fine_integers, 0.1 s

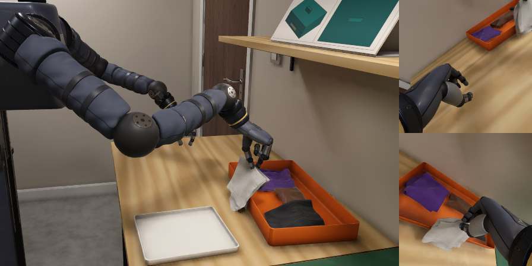R 641 -196 123, -1 0 -100, 98 -18 0, 0, tips 15 37 124, 17 51 125, 6 45 63, -10 43 56, -22 42 51. L 507 200 70, -2 -24 -97, -97 23 -4, 10, tips 15 -29 124, 16 -65 126, 6 -44 74, -10 -40 66, -22 -39 60. Base. Camera 265 -1173 520, 20 94 -28, 98 -20 2
64065,-19551,12291,-24119,-20108,86,0,1482,3659,12397,1663,5143,12502,628,4511,6310,-991,4306,5610,-2193,4161,5107,50719,19962,6980,18342,-23302,2674,999,1504,-2927,12420,1557,-6458,12594,596,-4394,7430,-1014,-3993,6607,-2152,-3865,5975,0,0,0

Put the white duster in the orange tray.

65385,-19643,11375,-24134,-20144,70,0,1735,5628,11655,2059,3315,11674,624,4514,6303,-1000,4327,5587,-2163,4160,5106,50716,19979,6979,18342,-23301,2675,1013,1501,-2937,12420,1547,-6438,12592,573,-4362,7369,-1035,-4025,6562,-2123,-3862,5987,0,0,3
